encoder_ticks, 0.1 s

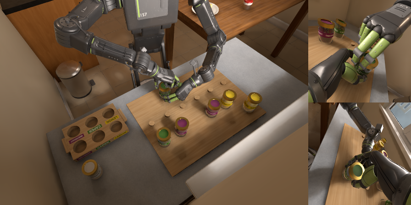R joints 97 32 -113 101 111 -36 -31, 433 -16 949, 0 0 -100, 5 100 0, 69, tips 15 5 124, 24 89 125, 6 88 125, -10 40 66, -22 39 59. L joints 28 28 -42 90 93 -50 8, 435 -14 894, -44 -76 -49, -87 50 -1, 51, tips 16 -13 124, 25 -79 125, 6 -79 125, -10 -43 56, -22 -41 51. Torso joints 460. Base. Camera 979 -170 1650, -55 9 -83, 22 97 -4
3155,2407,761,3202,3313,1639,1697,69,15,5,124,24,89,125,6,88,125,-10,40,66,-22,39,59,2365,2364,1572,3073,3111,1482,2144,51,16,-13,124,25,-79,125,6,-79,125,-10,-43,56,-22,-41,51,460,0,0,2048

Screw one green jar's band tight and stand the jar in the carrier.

3040,2385,916,3094,3385,1423,1403,69,15,5,124,24,89,125,6,88,125,-10,41,65,-21,39,59,2361,2364,1571,3070,3110,1483,2140,36,15,-46,116,23,-63,123,5,-63,121,-10,-43,55,-21,-41,52,461,0,0,2048
